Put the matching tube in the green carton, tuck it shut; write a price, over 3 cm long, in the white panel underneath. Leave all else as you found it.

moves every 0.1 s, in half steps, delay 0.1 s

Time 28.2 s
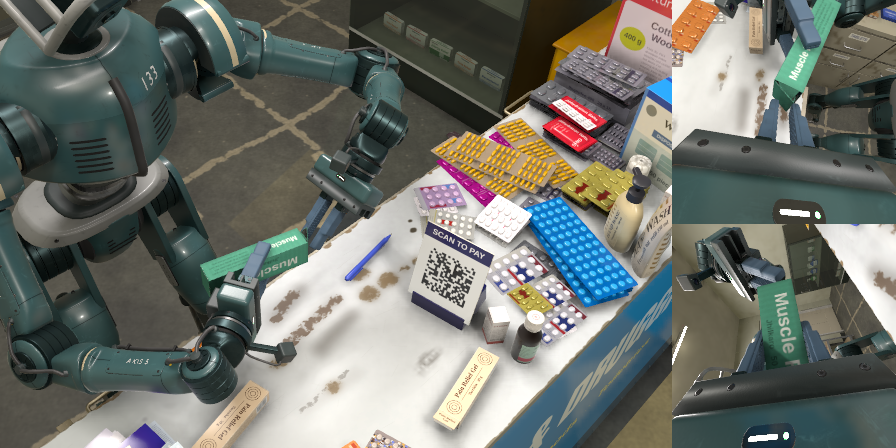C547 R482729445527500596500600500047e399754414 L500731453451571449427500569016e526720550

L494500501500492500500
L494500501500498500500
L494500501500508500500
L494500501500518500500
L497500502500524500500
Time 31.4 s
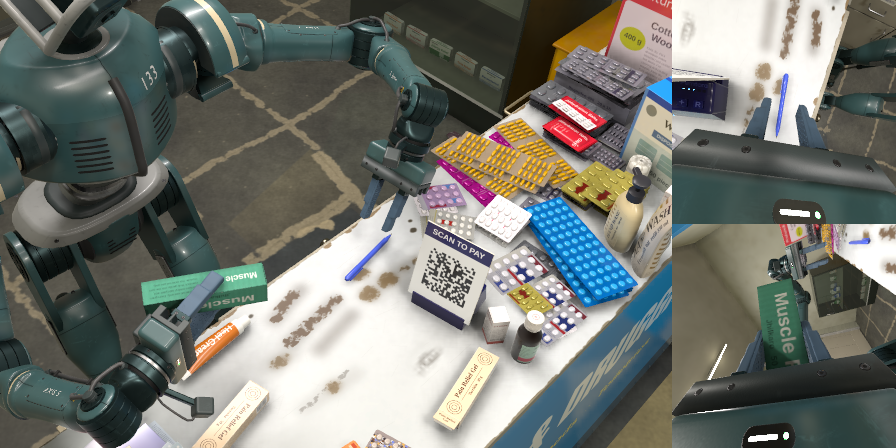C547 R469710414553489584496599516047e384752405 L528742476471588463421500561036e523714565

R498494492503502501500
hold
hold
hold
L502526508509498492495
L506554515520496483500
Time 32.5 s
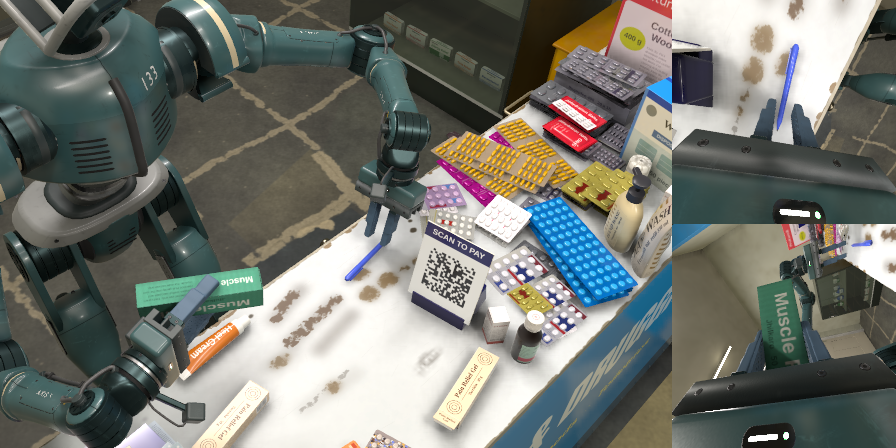C547 R468709412554488583496598517047e383752404 L530757480487597482419500559023e524716562

L502532503
L501516502
hold
L500500500
L500500500500500500494
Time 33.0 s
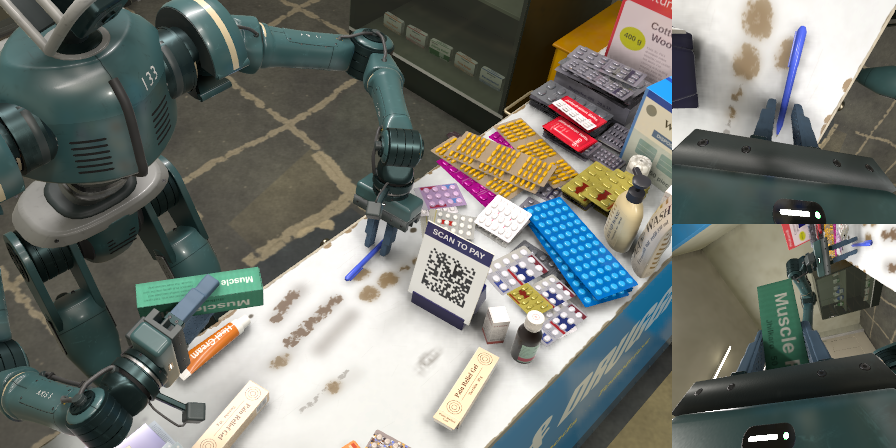C547 R468709412554488583496598517047e383752404 L530764481490598485419500558023e523718562

hold
L500500500500500500494
hold
L500500500500500500496
hold
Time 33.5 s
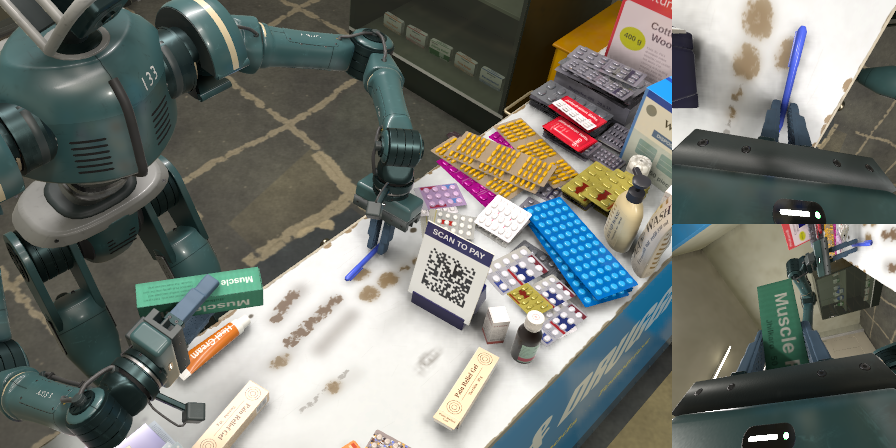C547 R468709412554488583496598517047e383752404 L530764481490598485419501558009e523718562

L500500500500500500497
hold
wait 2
L495486496500504500500
L488472491498508501500
L479456485497514502500
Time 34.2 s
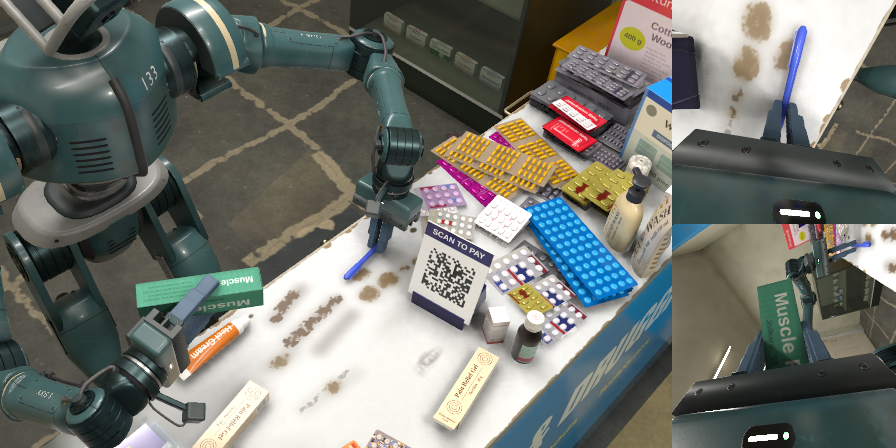C547 R468709412554488583496598517047e383752404 L530762480490598485420500560009e524718562

L473446479492518502500
L467444473487524501500
L464452470483528499500
L463462469480528498500
L462470467478528499500
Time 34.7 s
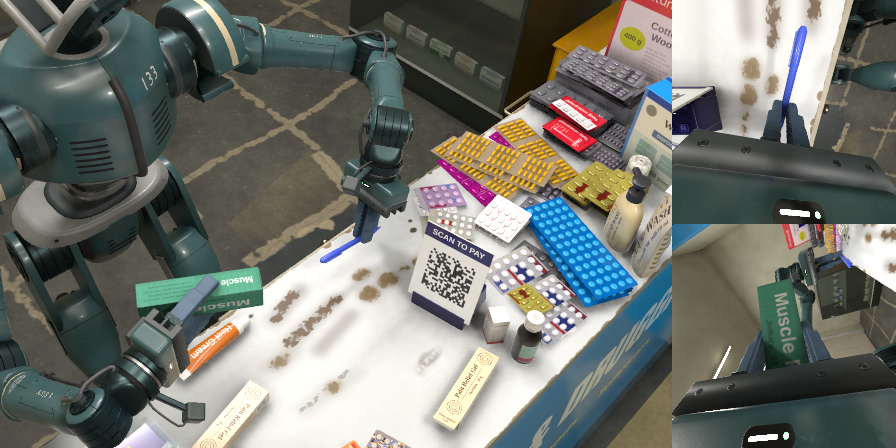C547 R468709412554488583496598517047e383752404 L521749474486596477434508574009e525716558

L464476468477528497500
L463476469477530497500e501498495
L463476469478530499500
L464474470478528499500
L464476470477528497500
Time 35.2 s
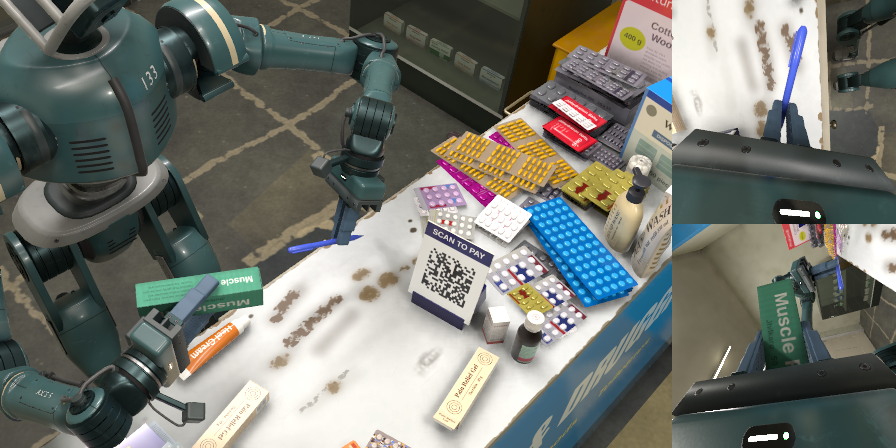C547 R468709412554488583496598517047e383752404 L511742464480590462458527587009e525717555

L461474470477528497500
L461476470479528496500
L462476471479528496500
L464474470477528497500
L464474470478528499500
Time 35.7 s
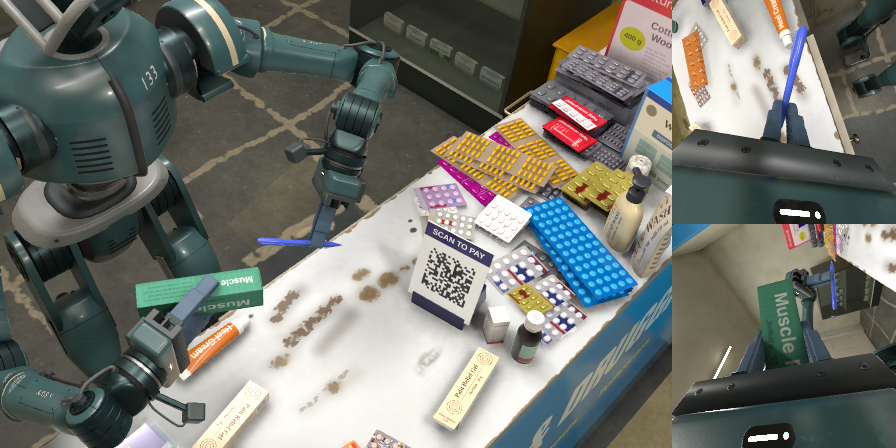C547 R468709412554488583496598517047e383752404 L501735456471582451483546587009e526719551

L461474470478530499500
L462474471477530497500
L462474471477528497500
L460474472477528497500
L462474471477528497500
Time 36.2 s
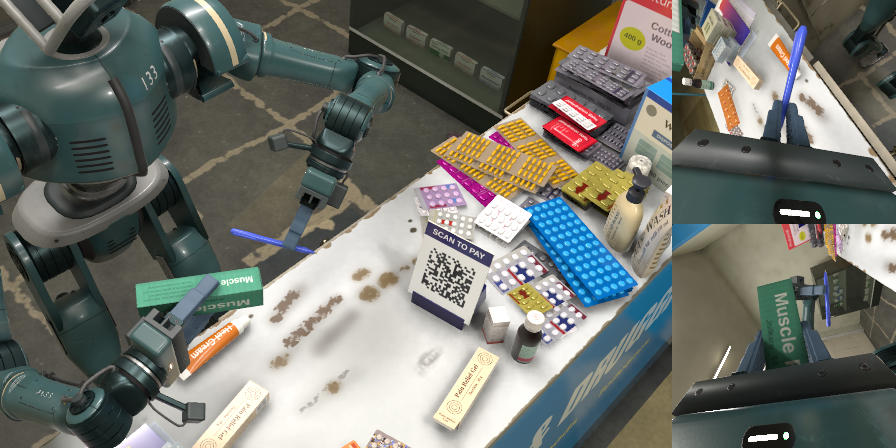C547 R468709412554488583496598517047e383752404 L491729449461574445505561579009e526722545

L462474471477528497500
L461474474478528499500
L461474474478528499500
L462474471477528497500
L462476471479528496500
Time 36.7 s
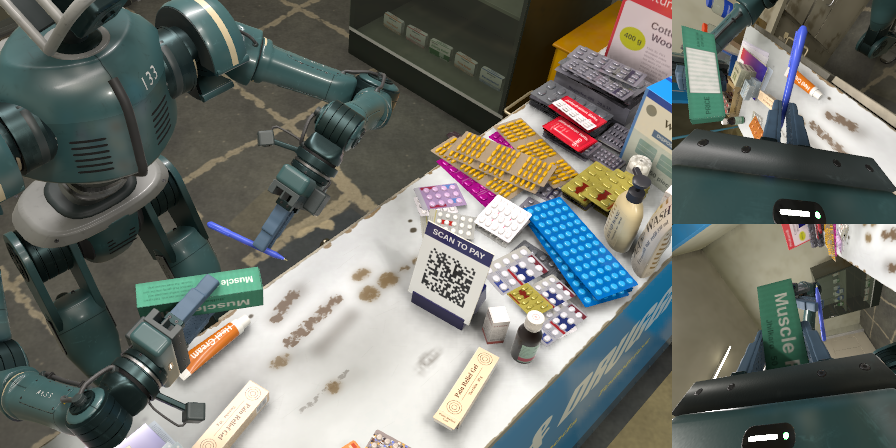C547 R468709412554488583496598517047e383752404 L481722441448564443525575561009e525725536

L460478472479528496500
L462478471477528497500
L462480471477530497500
L464482470479528496500
L470486476483522499500
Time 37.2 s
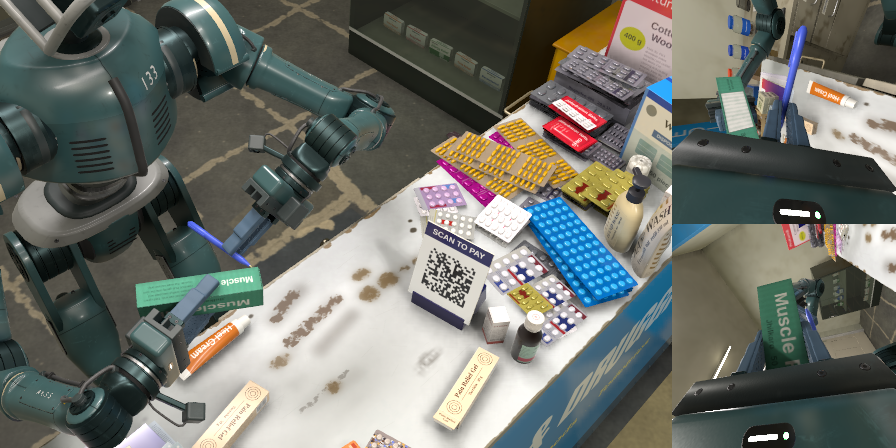C547 R468709412554488583496598517047e383752404 L471717433435555448541584536009e522728524

L478488483488516500500
L490494492493508500500
L496498498
L500500500
hold
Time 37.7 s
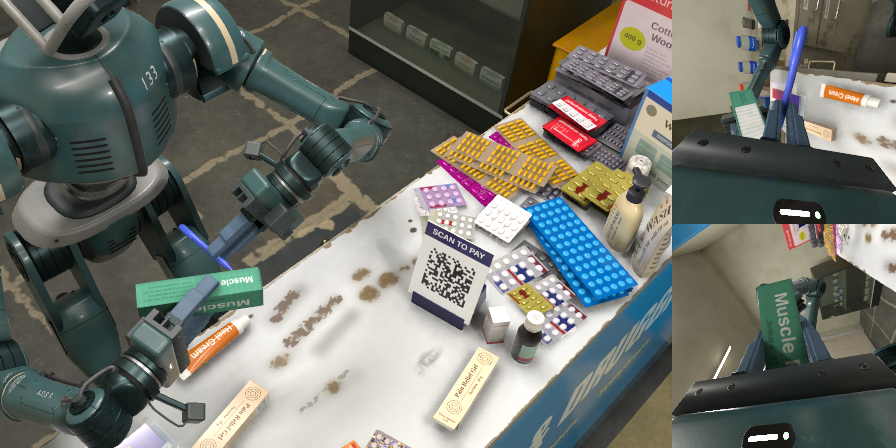C547 R468709412554488583496598517047e383752404 L467715430430552450545586525009e520729518

hold
hold
L484474473
L468452447
L474462453502498499500
L492488475
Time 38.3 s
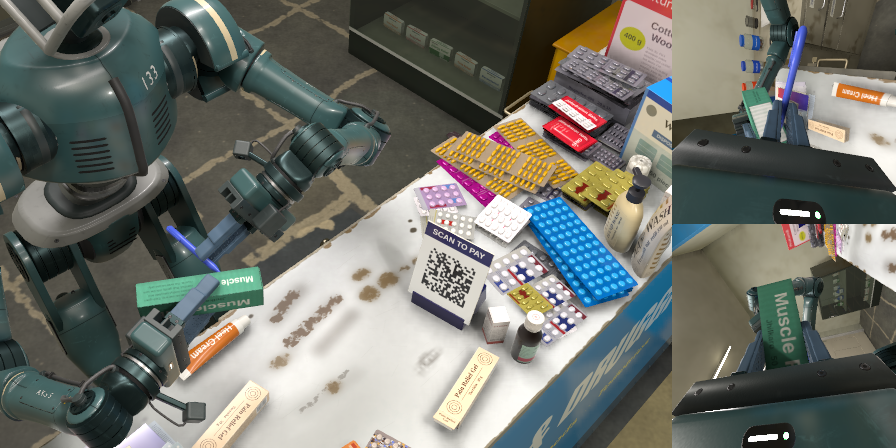C547 R468709412554488583496598517047e383752404 L463708423430552450545586525009e519725510

L503500486
L503502486
L499498487
L495494491
L495500496
